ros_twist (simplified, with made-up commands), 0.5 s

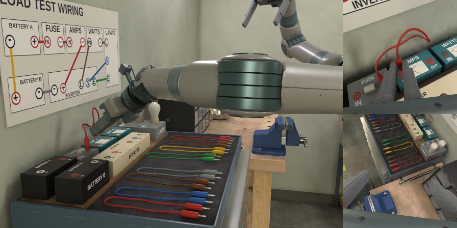R 391 -315 428, 33 55 -76, 86 -51 0, 128. L 833 225 103, 77 -28 -58, -34 -94 0, 11. Base. Camera 362 1097 344, 26 -94 -20, -96 -27 -1

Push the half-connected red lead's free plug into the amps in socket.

right_twist: {linear: {x: 0.000, y: 0.000, z: 0.000}, angular: {x: 0.00, y: 0.00, z: 0.00}}
right_gripper: {position: 0.128}
left_twist: {linear: {x: 0.001, y: 0.001, z: -0.018}, angular: {x: 0.00, y: 0.00, z: 0.00}}
left_gripper: {position: 0.000}
cmd_vel: {linear: {x: 0.000, y: 0.000}, angular: {z: 0.000}}
